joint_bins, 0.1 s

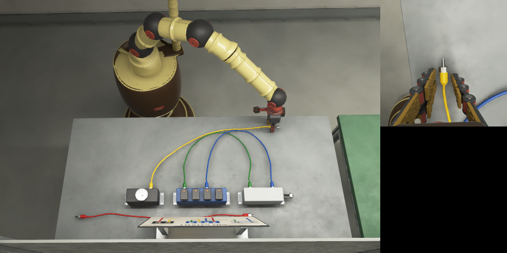R joints -41 30 29 64 4 50 -29, 578 490 23, 5 11 -99, 92 -38 1, 30. Torso joints 139. Base. Camera 1115 -87 1546, -40 12 -91, 33 94 -2

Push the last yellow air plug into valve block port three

128 128 128 128 128 128 128 1 128 128 128 128
